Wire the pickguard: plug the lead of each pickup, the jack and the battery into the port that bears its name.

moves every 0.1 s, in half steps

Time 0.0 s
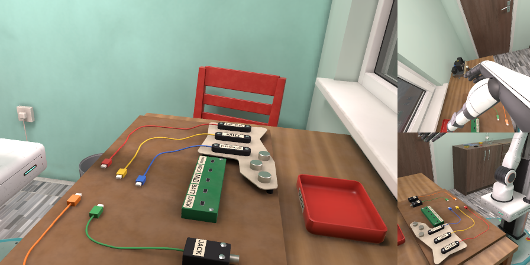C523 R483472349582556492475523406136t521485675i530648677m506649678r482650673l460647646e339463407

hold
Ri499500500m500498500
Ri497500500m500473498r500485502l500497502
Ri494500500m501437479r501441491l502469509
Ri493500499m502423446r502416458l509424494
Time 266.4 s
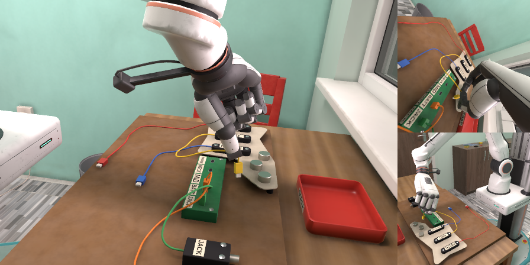C523 R521561380542590496510500600000t525557655i527574658m509564589r486561579l469559572e414447385

R490474496
R487480498
R486482500
R489488500
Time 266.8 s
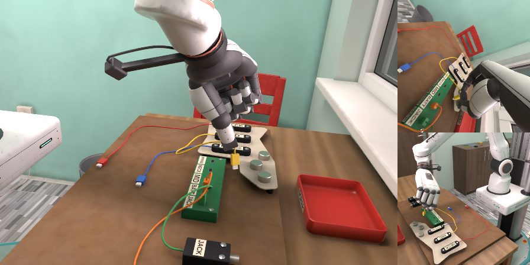C523 R519557380542590496510500600000t525557655i527574658m509564589r486561579l469559572e411445386

R492492500
R494496500
hold
hold
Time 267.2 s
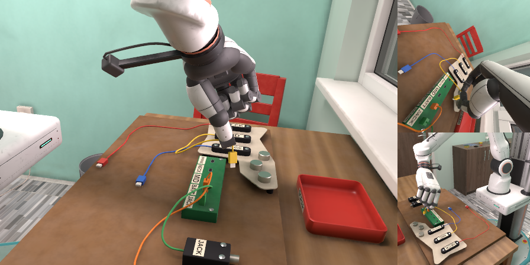C523 R518556380542590496510500600000t525557655i527574658m509564589r486561579l469559572e410445386

R489500503
R480500505
R474504505
R472508505
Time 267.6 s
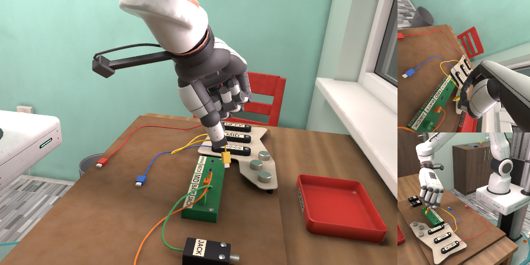C523 R514557381542590496510500600000t525557655i527574658m509564589r486561579l469559572e407444387

R472514505
R477516505
R486518505
R491518506
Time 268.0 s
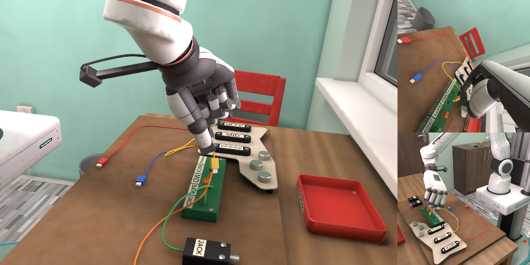C523 R510560382542590496510500600000t525557655i527574658m509564589r486561579l469559572e405443387

R497514508
R498510516
R498508518
R498508518
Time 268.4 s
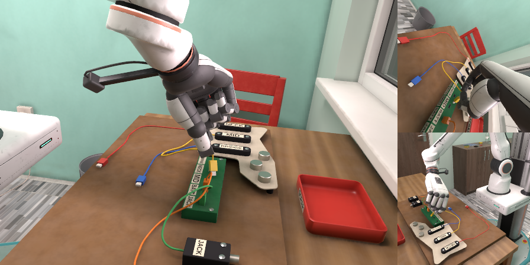C523 R510564385542591496510500600000t525557655i527574658m509564589r486561579l469559572e406444388

R497508520
R497512520
R496516518
R496518516
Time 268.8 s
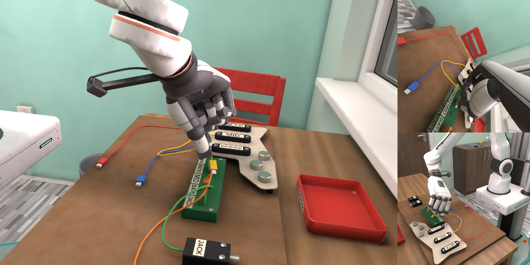C523 R510567389542591495510500600000t525557655i527574658m509564589r486561579l469559572e407444389

R496518513
R497514508
R497508506
R499502501
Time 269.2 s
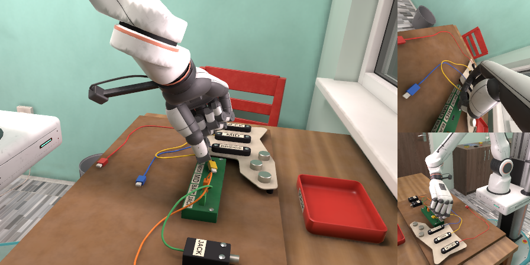C523 R510570392542591496510500600000t525557655i527574658m509564589r486561579l469559572e408444389

hold
hold
hold
R499502501
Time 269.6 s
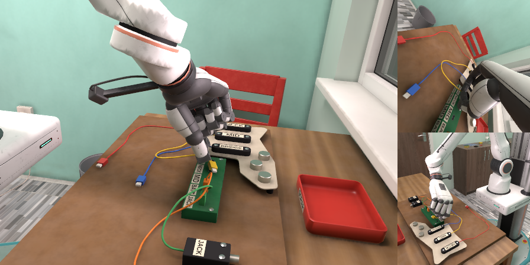C523 R510570392542591496510500600000t525557655i527574658m509564589r486561579l469559572e408444389

R499506501
R499508501
R499506501
R499504501
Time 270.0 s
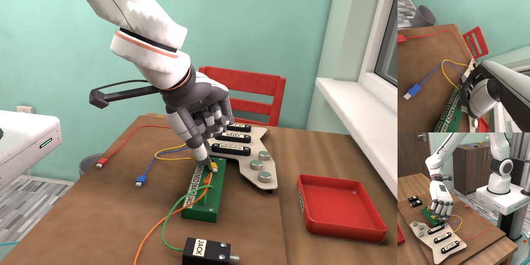C523 R510572392542591496510500600000t525557655i527574658m509564589r486561579l469559572e409445388

hold
hold
Ri501493496
Rt501506497i501494496
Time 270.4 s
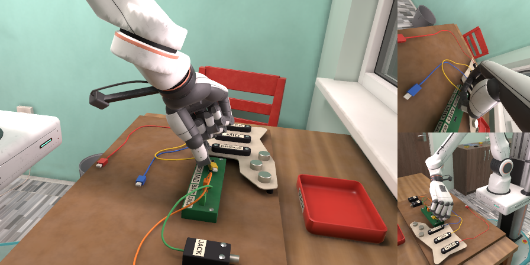C523 R510572392542591496510500600000t524557655i527574658m509564589r486561579l469559572e409445388

Rt500503498i500497497m500499503r500499502l501499502
Rt500496499i499505499m500499508r500499505l501497508
Rt500491499i498510499m500496512r500497512l501498507
Rt500490500i498511500m499499512r500498507l501498509
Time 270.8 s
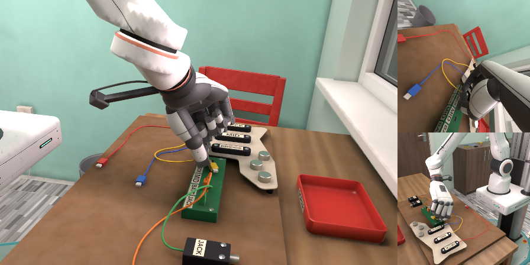C523 R510572392542591496510500600000t524552654i526581657m509561599r486558588l469557579e409445388

Ri499507500
Rt500498500m500501505r500500503l501498504
Rl500500502
Rr500500503
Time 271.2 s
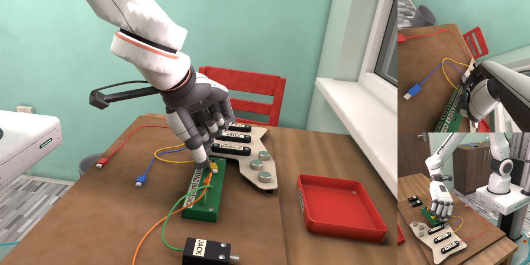C523 R510572392542591496510500600004t524548654i525586657m509561605r486558592l469555584e409445388

Rr500499502
Rr500499502
hold
R499496499
R497492500
R497486500
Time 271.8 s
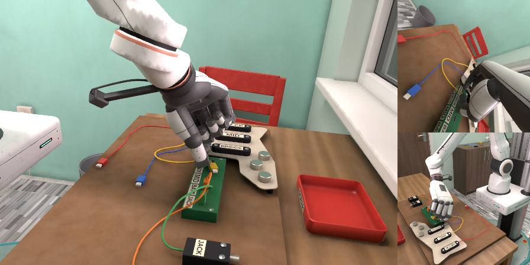C523 R509571392542591496510500600004t524548654i525586657m509561605r486557594l469556584e409444388

R494478500
R493472501
R490466501
R487460501
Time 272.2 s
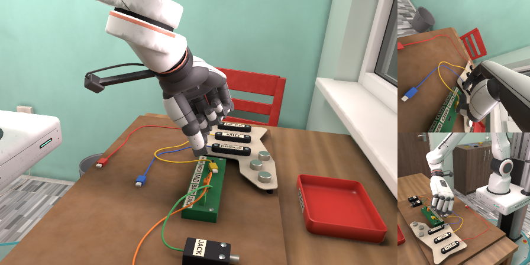C523 R508564392542590496510500600004t524548654i525586657m509561605r486557594l469556584e405443390

R492472500
R497490500
hold
hold
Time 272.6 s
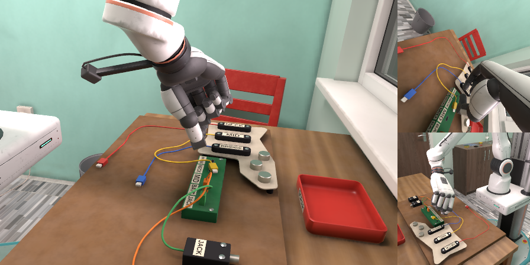C523 R507562392542591496510500600004t524548654i525586657m509561605r486557594l469556584e402442391

R494496506494514497500t500498500i500501500
R490492510486526494500
R490492510483530491500i500501500
R493494507483530491500
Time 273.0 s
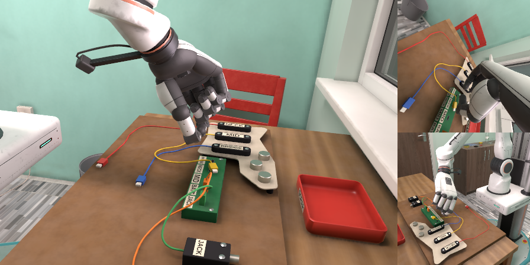C523 R506561393544588479529508595007t524546654i525587657m509561605r486557594l469556584e393440395

R496496504486530491500
R499496501487530490500
R503496500486532489500
R506496500486532489500
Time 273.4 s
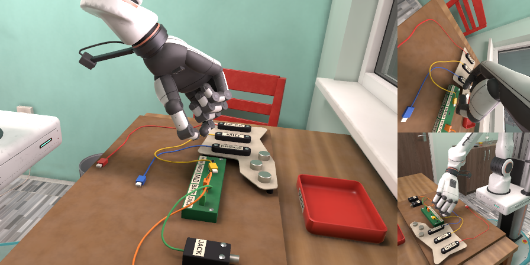C523 R506560393543582462549514586007t524546654i525587657m509561606r486557594l469556584e384439399

R508494500489530489500
R511492500490530487500
R513494499489530486500
R513494499489530486500
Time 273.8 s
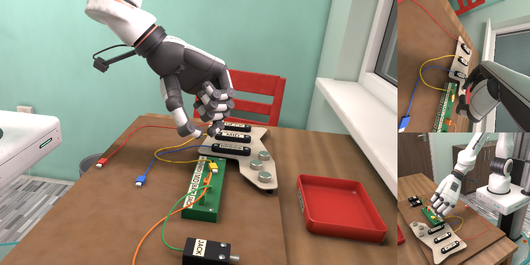C523 R509559392538574445571515569007t524546654i525587657m509561606r486557594l469556584e382439399

R513494499490530487500
R511494497490530487500
R513496499489530486500
R511498500489530483500
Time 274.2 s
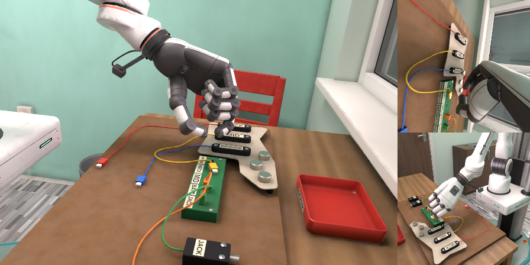C523 R511558391530566432586511549007t524546654i525587657m509561606r486557594l469556584e387439401

R511496500489530483500
R510498499489528483500
R506502497486528483500
R503502497487526484500
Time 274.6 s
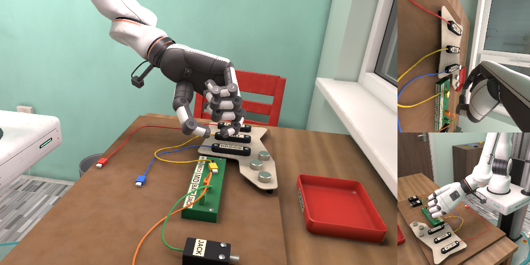C523 R512557390522557421596502528007t524546654i525587657m509561606r486557594l469556584e397441405

R500500500490516490500
hold
hold
hold
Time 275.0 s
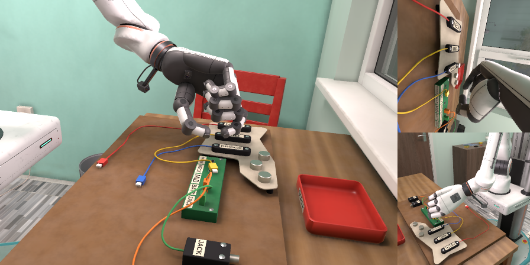C523 R512557390520554418597500523007t524546654i525587657m509561606r486557594l469556584e402442408

R502508493
R502520487
R502530482
R500534477
